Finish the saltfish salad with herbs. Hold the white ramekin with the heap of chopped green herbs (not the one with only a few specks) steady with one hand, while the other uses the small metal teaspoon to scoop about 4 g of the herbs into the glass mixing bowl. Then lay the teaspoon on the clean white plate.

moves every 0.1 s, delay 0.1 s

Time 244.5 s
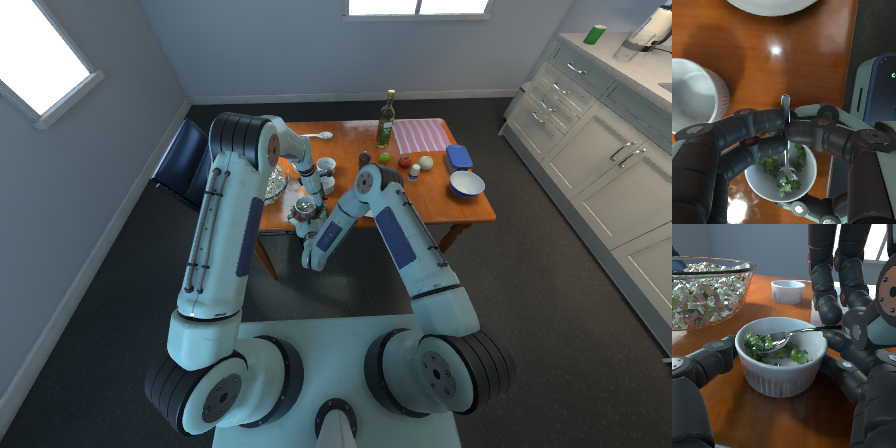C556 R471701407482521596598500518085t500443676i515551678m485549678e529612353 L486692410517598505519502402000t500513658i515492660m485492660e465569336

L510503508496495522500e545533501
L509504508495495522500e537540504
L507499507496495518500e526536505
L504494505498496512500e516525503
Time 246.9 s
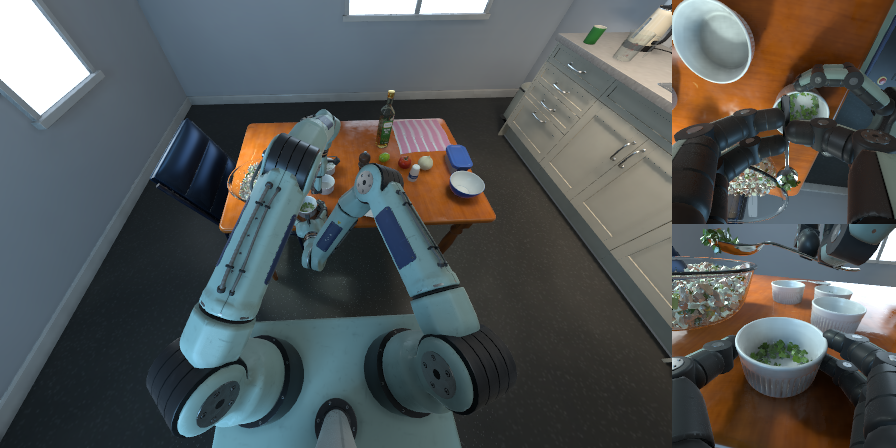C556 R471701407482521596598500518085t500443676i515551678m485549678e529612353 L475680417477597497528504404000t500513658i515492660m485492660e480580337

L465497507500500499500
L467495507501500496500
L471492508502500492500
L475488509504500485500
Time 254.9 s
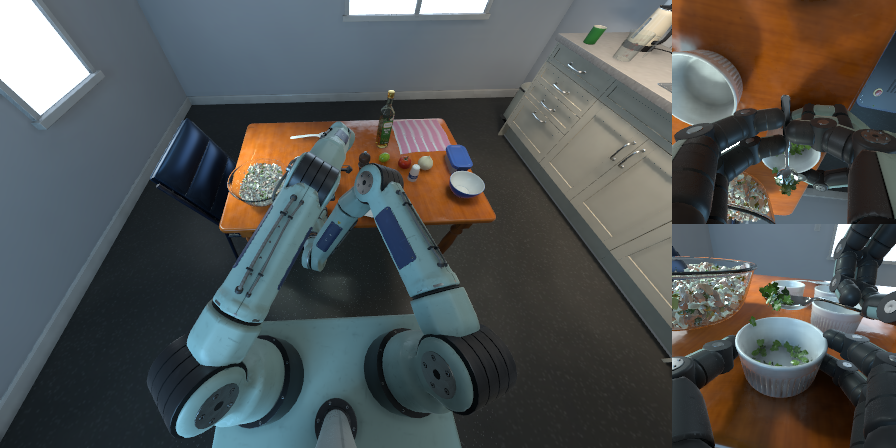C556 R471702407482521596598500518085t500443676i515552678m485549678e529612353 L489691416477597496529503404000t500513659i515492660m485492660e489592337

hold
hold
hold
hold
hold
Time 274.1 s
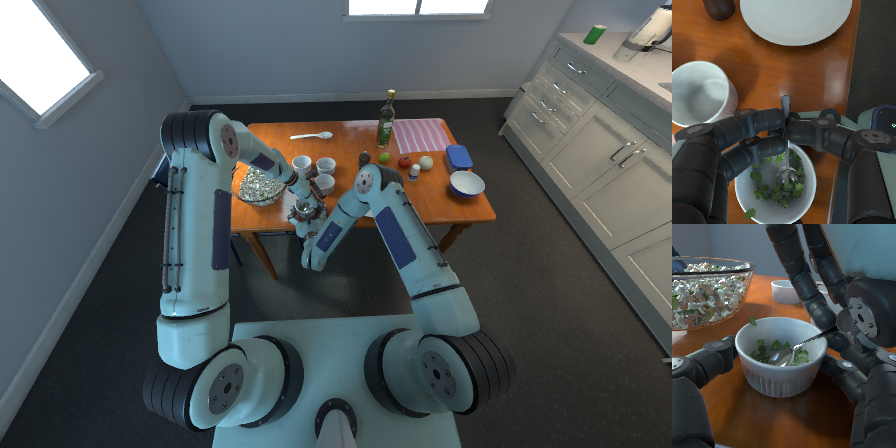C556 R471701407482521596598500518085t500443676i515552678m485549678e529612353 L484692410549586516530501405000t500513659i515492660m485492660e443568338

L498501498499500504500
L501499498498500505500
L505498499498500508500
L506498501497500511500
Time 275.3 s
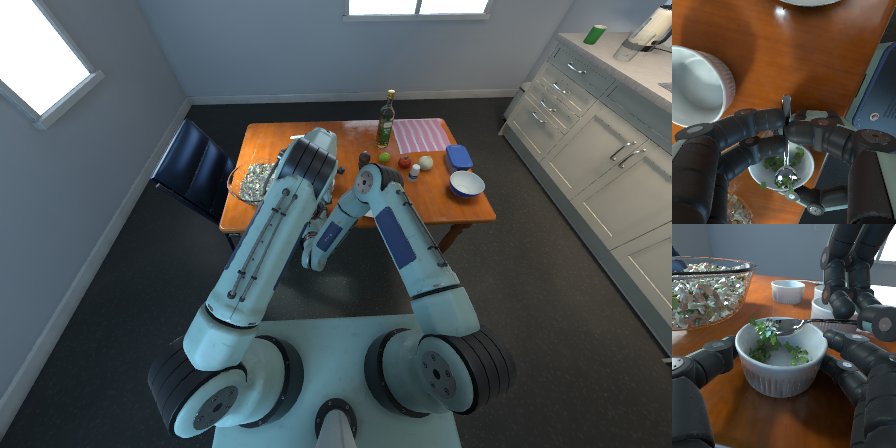C556 R471701407482521596598500518085t500443676i515552678m485549678e529612353 L489693413493600500533503406000t500513659i515492660m485491660e488581334

L503495508496495512500
L502492506498496507500
hold
hold
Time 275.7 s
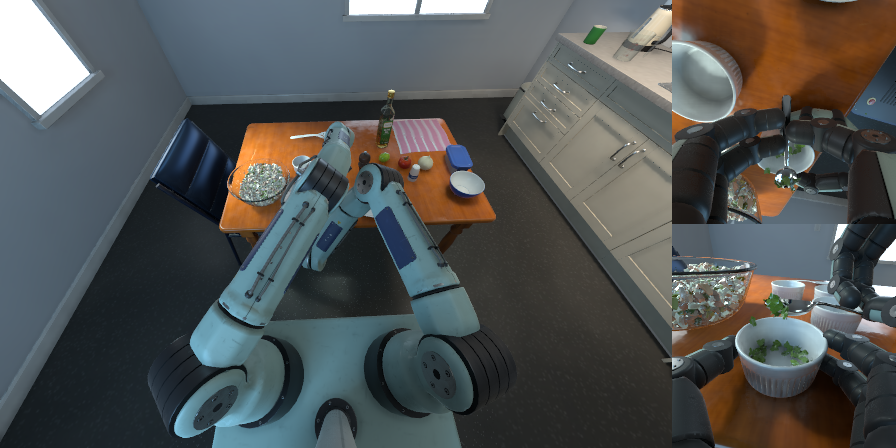C556 R471701407482521596598500518085t500443676i515552678m485549678e529612353 L490691416478597495539504408000t500513659i515492660m485491660e493595336

L500500499
hold
hold
hold
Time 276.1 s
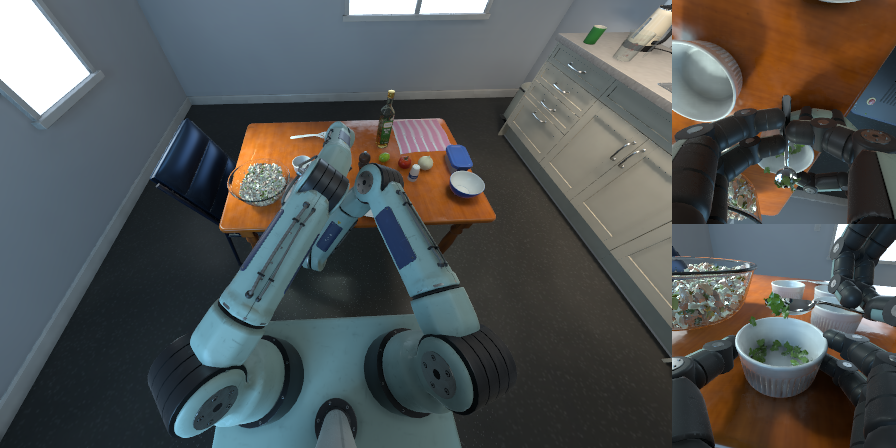C556 R471701407482521596598500518085t500443676i515552678m485549678e529612353 L490691416478597495539504408000t500513659i515492660m485491660e494595336

L498497501
L497493501
L494487501
L491483501
L487482503
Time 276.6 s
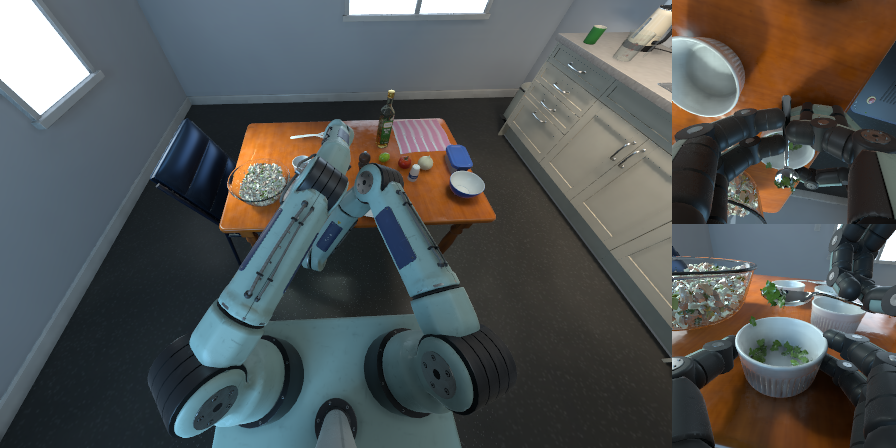C556 R471701407482521596598500518085t500443676i515552678m485549678e529612353 L488688416478597495539504408000t500513659i515492660m485491660e493593336

L483483504
L476487505
L470491505
L466495506
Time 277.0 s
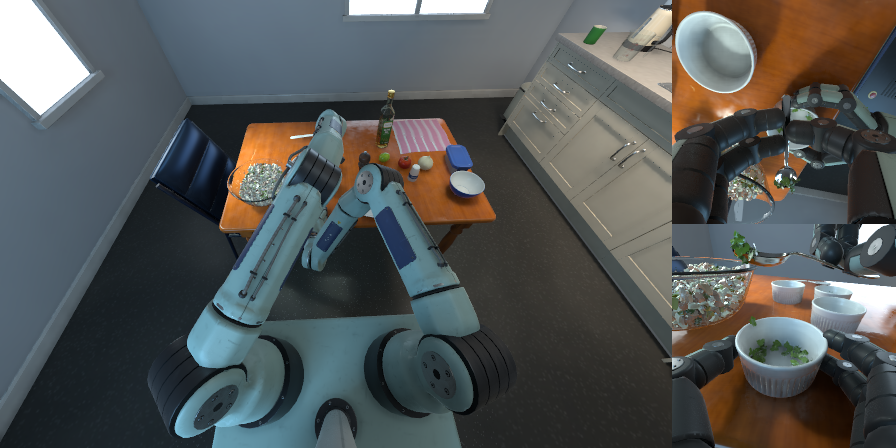C556 R471701407482521596598500518085t500443676i515552678m485549678e529612353 L481681418478597495539504408000t500513659i515492660m485491660e489589336

L464497507
L464497508
L464496508500500499500
L467494508502501495500
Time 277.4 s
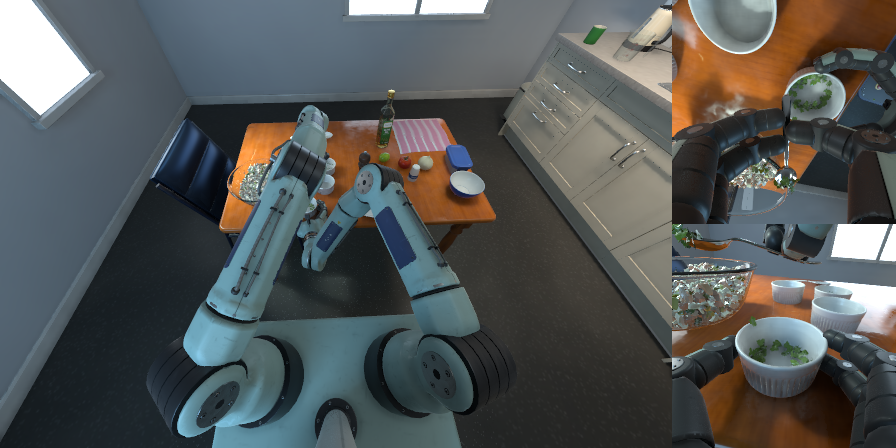C556 R471701407482521596598500518085t500443676i515552678m485549678e529612353 L466679421478597495539504408000t500513659i515492660m485491660e481586339

L471491508504501490500
L475487508505501483500
L478484509507501477500
L479482507508501472500
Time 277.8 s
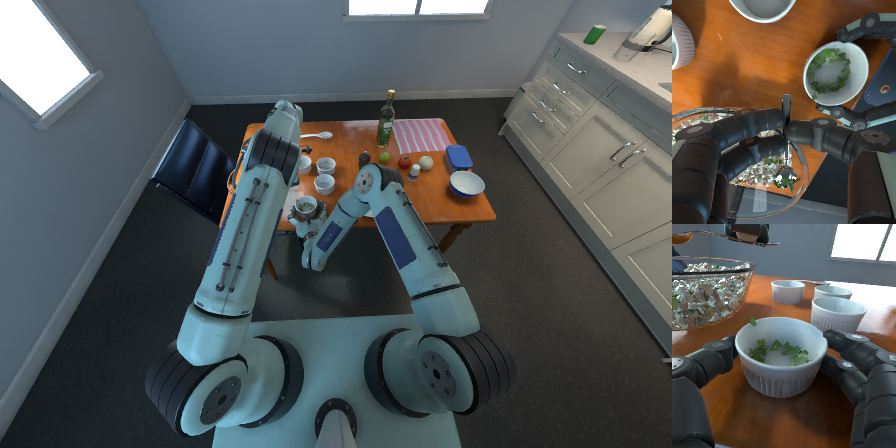C556 R471701407482521596598500518085t500443676i515552678m485549678e529612353 L454676425492600499538502407000t500513659i515492660m485491660e467579341

L480482504509502470500e434477495
L480483502510502469500e435485494
L481484500510502469500e435494493
L481486499510502469500e435505494
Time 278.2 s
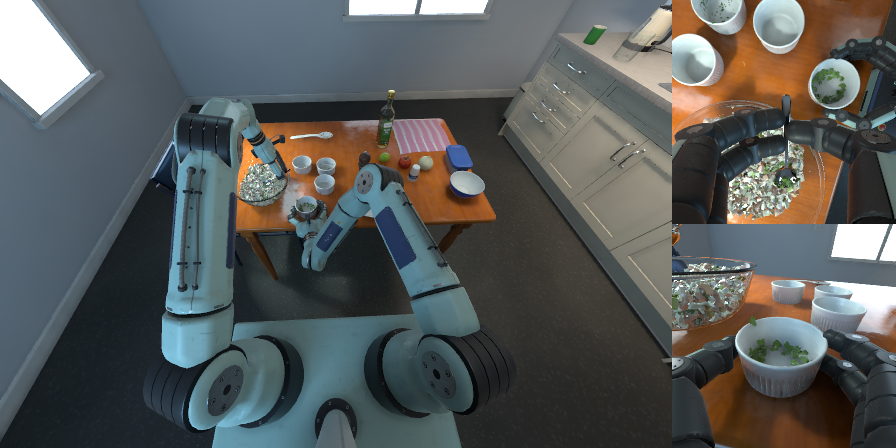C556 R471702407482521596598500518085t500443676i515552678m485549678e529612353 L446669427533594511536498407000t500513659i515492660m485491660e441570339

L481488498509502469500e436515495
L480491497509501469500e439525498
L479494496509501469500e443534498
L479496495510502468500e446545498
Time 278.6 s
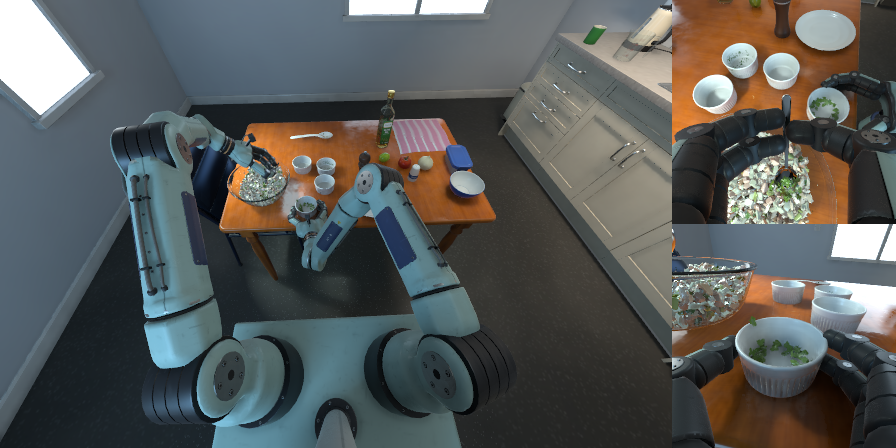C556 R471701407482521596598500518085t500443676i515552678m485549678e529612353 L439663427569569521532496405000t500513659i515492660m485491660e416575337

L478498494510502467500e449556499
L477500494510502467500
L478500494510502468500
L481500495509502471500
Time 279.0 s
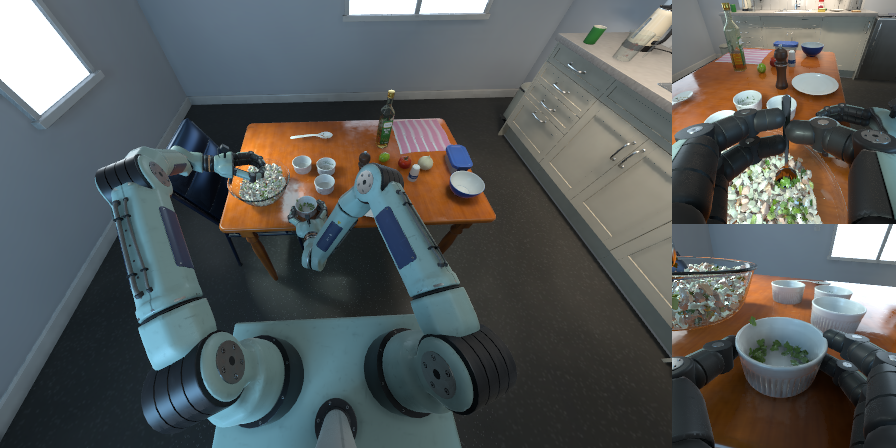C556 R471701407482521596598500518085t500443676i515552678m485549678e529611353 L430661425592529525527496404000t500513659i515492660m485491660e395596336

L486500496506501478500
L491501497504500485500
L497500498502500492500
hold
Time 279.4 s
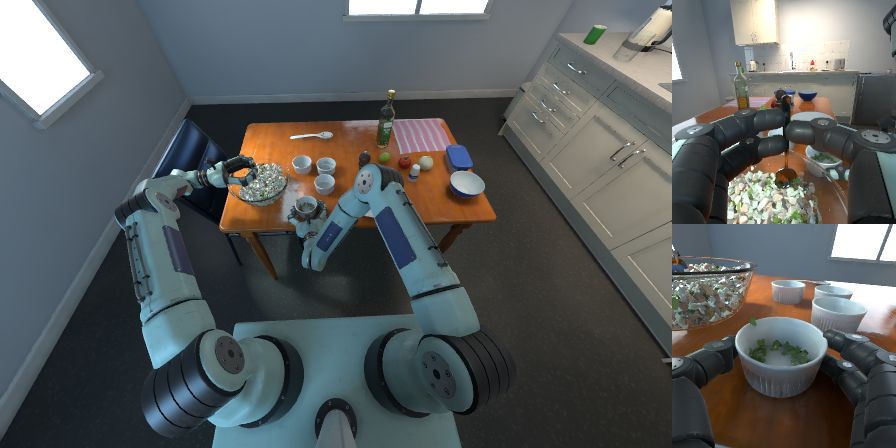C556 R471701407482521596598500518085t500443676i515552678m485549678e529612353 L424660423597496525525497403000t500513659i515492660m485491660e388618335

hold
hold
L500500500
hold
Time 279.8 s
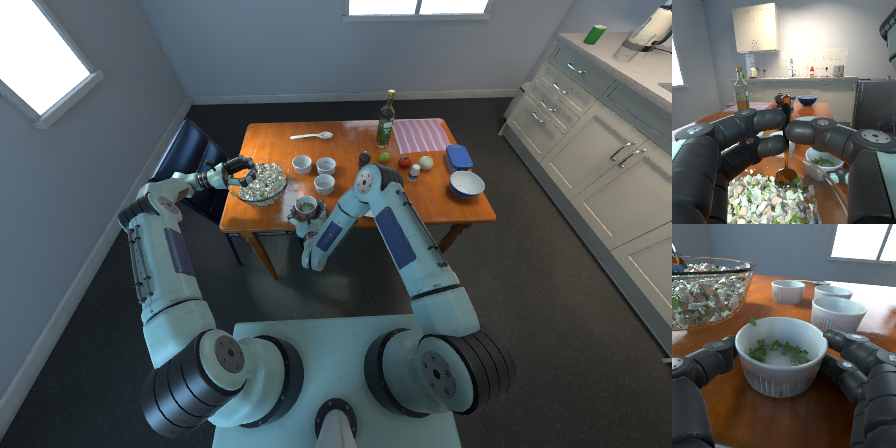C556 R471701407482521596598500518085t500443676i515552678m485549678e529612353 L424660423597493525525497403000t500513659i515492660m485491660e387620335

hold
hold
hold
hold
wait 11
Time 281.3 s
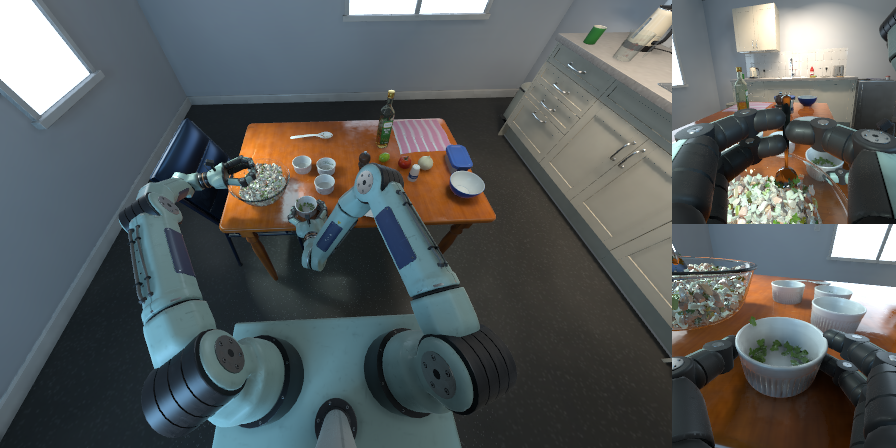C556 R471701407482521596598500518085t500443676i515552678m485549678e529612353 L424660423597493525525497403000t500513659i515492660m485491660e388620335

hold
hold
hold
hold
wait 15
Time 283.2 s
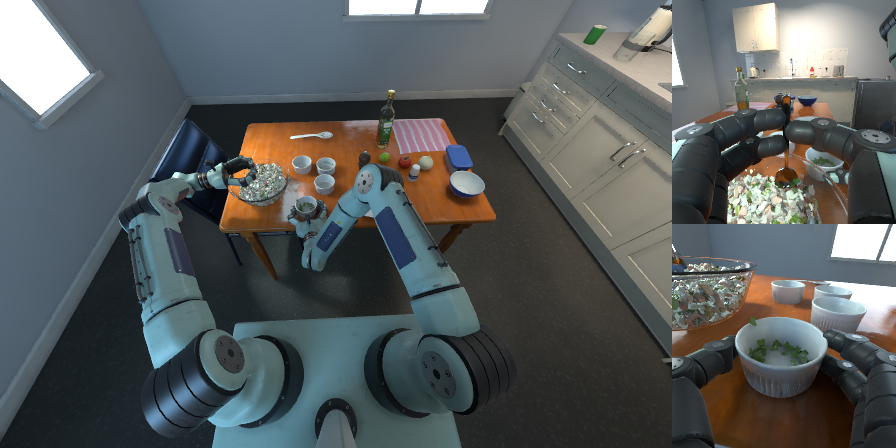C556 R471701407482521596598500518085t500443676i515552678m485549678e529612353 L424660423597493525525497403000t500513659i515492660m485491660e388620335

L501499499
L505497497499500502500
L511494494499500505500
L518490490498500509500
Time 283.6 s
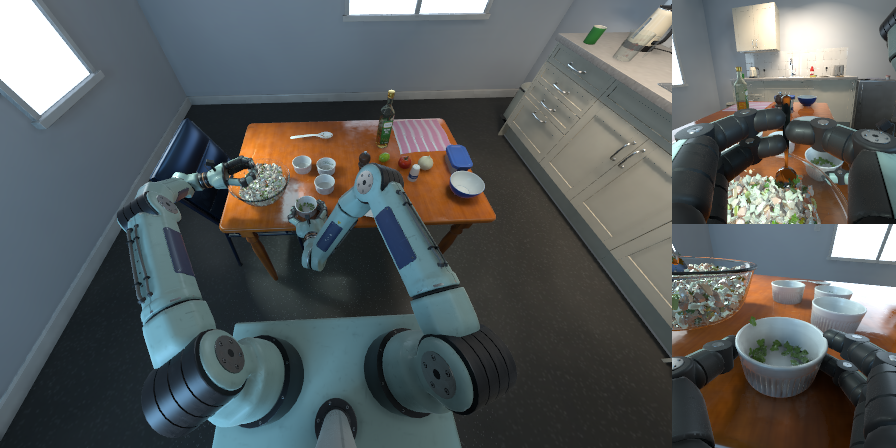C556 R471701407482521596598500518085t500443676i515552678m485549678e529612353 L424660422597494525525496403000t500513659i515492660m485491660e387618335

L523488488497500511500
L528486486497500513500
L533487484496499516500e521433493
L538489484496499517500e530434492
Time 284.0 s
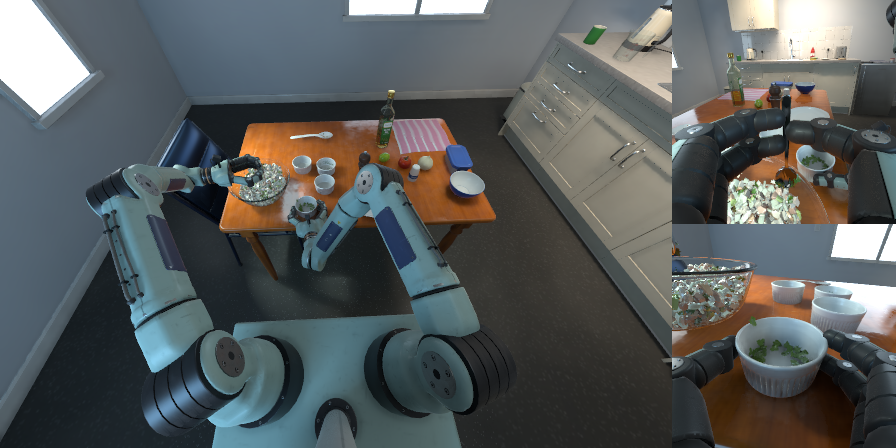C556 R471701407482521596598500518085t500443676i515552678m485549678e529612353 L434656418596509526526497403000t500513659i515492660m485491660e390595333

L543495488496500517500
L545502493496500516500
L546507497496500514500
L547510499496499513500
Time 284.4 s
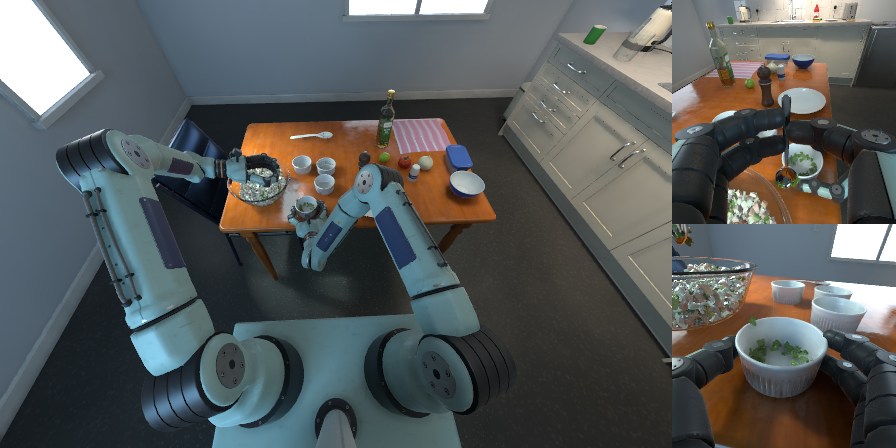C556 R471701407482521596598500518085t500443676i515552678m485549678e529612353 L451654412591533526528498404000t500513659i515492660m485491660e403572330

L548511500497499514500
L547513501497499514500
L544516502497499513500
L539521503497499512500
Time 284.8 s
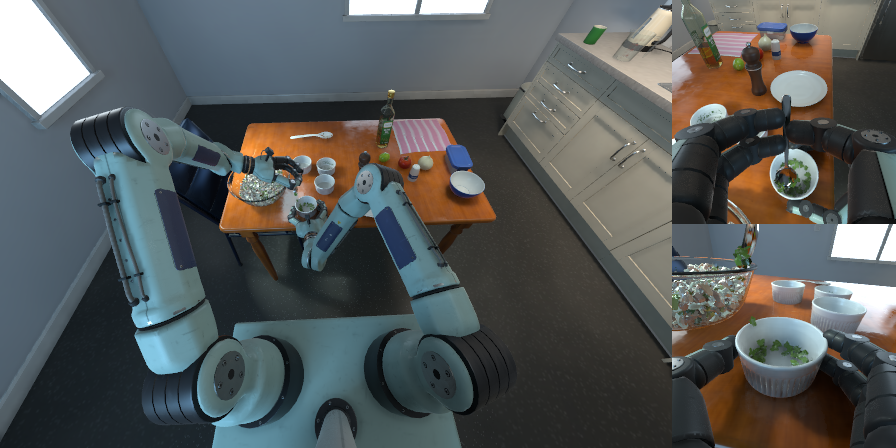C556 R471701407482521596598500518085t500443676i515552678m485549678e529612353 L471659412582551525529499404000t500513659i515492660m485491660e418563331

L533524505497499511500
L526524505498500509500e533504509
L518518504499500507500e525504507
L510511502499499504500
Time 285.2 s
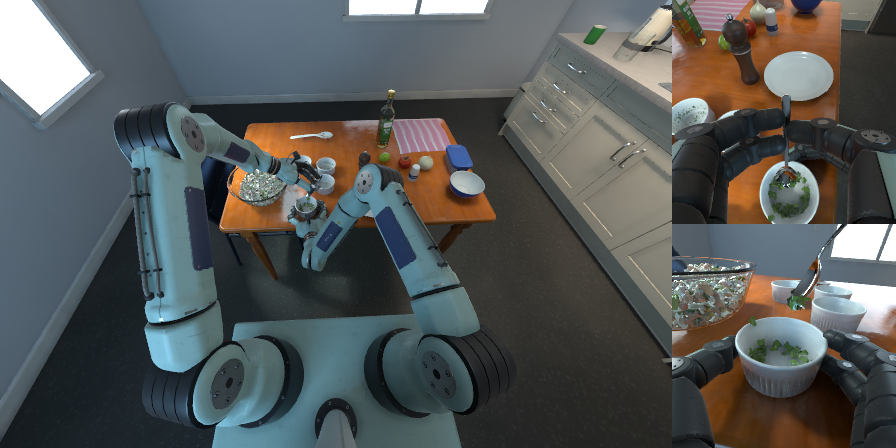C556 R471701407482521596598500518085t500443676i515552678m485549678e529612353 L485670414573564523530499405000t500513659i515492660m485491660e432563334

L504504501
L501501500500500501500
hold
hold
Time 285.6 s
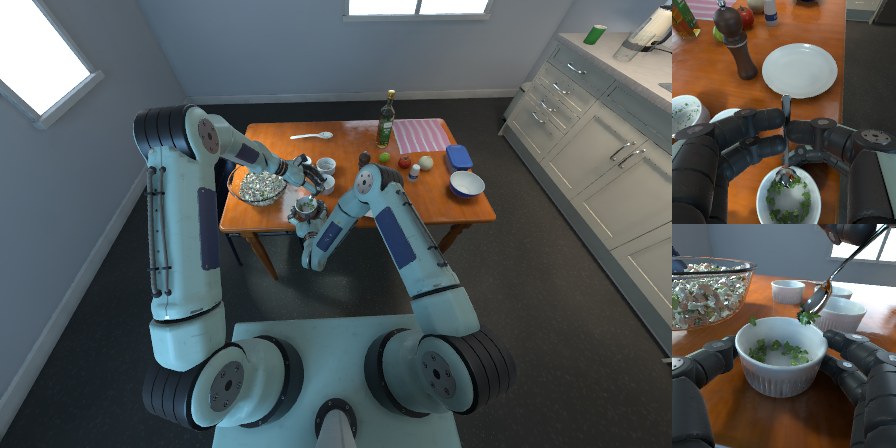C556 R471702407482521596598500518085t500443676i515552678m485549678e529612353 L488673415571567523531500405000t500513659i515492660m485491660e436564335

hold
hold
hold
hold
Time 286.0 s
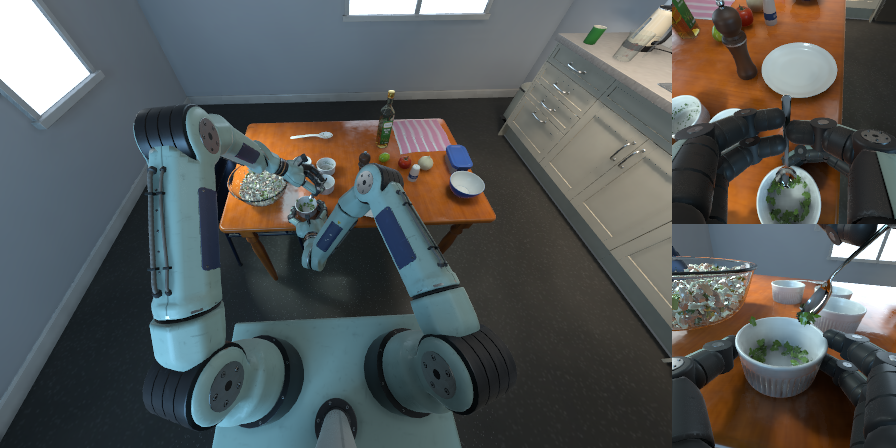C556 R471702407482521596598500518085t500443676i515552678m485549678e529612353 L488673415571567523531500405000t500513659i515492660m485491660e436564335

hold
hold
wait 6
L495508499500501492500
L491516498500502484500
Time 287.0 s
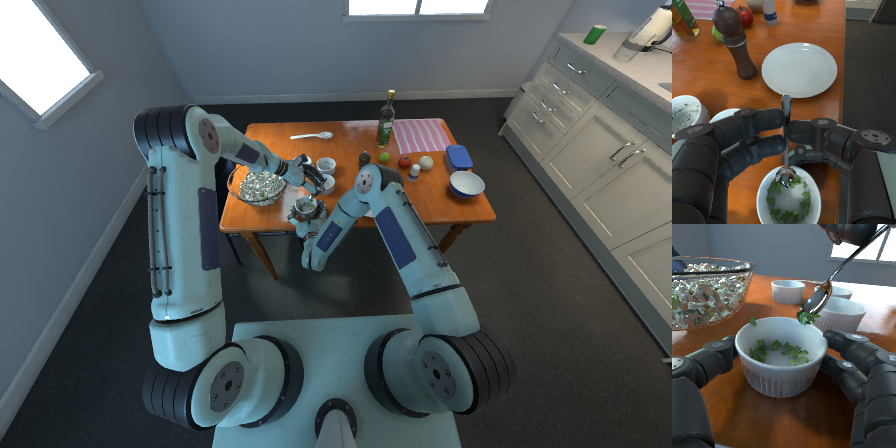C556 R471702407482521596598500518085t500443676i515552678m485549678e529612353 L488673415571567523531500405000t500513659i515492660m485491660e436564335

L488521498501501483500
L491519498502500487500
L497516499501500495500
L502515501499500504500
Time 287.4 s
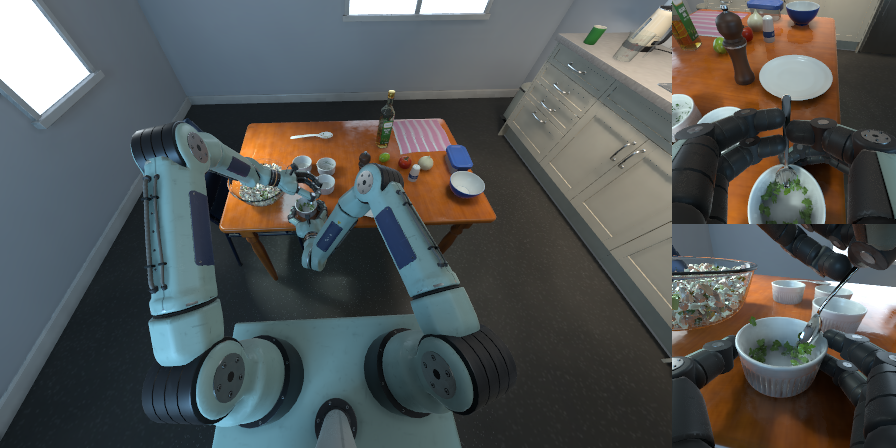C556 R471702407482521596598500518085t500443676i515552678m485549678e529612353 L484680414583551522528495404000t500513659i515492660m485491660e424577340

L509515502496500515500
L513516502494500523500
L509514502493500525500e550483497
L502513501494500524500e548488496
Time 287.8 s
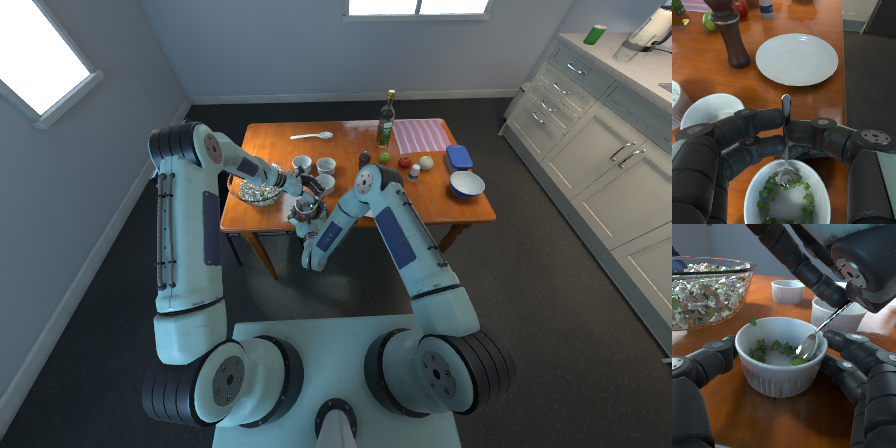C556 R471702407482521596598500518085t500443676i515552678m485549678e529612353 L487687414573565519529495404000t500513659i515492660m485491660e434575342

L496511500495500521500e543493496
L495509498496500516500
L491506498497500511500
L489505497498500507500
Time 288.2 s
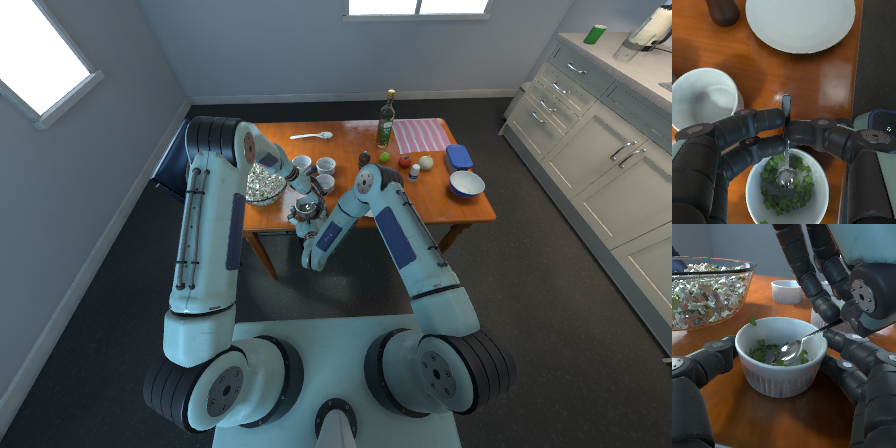C556 R471701407482521596598500518085t500443676i515552678m485549678e529611353 L485692414551585513530497405000t500513659i515492660m485491660e450572340

L491503497499500505500
L494502498499500504500
L499500499499500505500
L502499501498500508500
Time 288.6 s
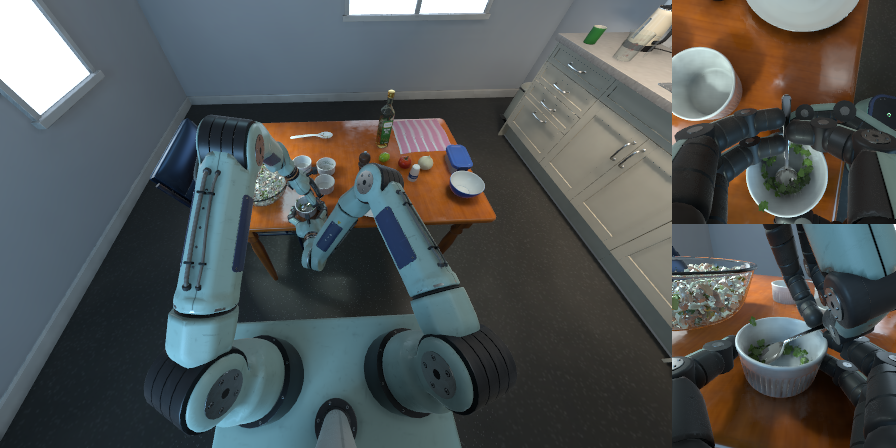C556 R471701407482521596598500518085t500443676i515552678m485549678e529611353 L482693413544589511530497405000t500513659i515492660m485491660e454572340

L506498501497500511500
L507498502496500513500
L507498502496500516500
L508498502495500518500
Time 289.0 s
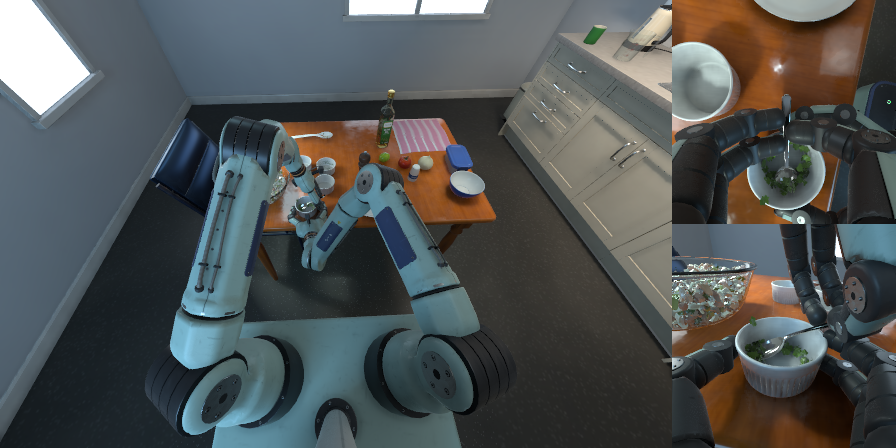C556 R471701407482521596598500518085t500443676i515552678m485549678e529611353 L483693413530595507531497405000t500513659i515492660m485491660e466573338

L511499502495500519500
L512500503495500521500
L512501503494500522500
L511501503494500522500
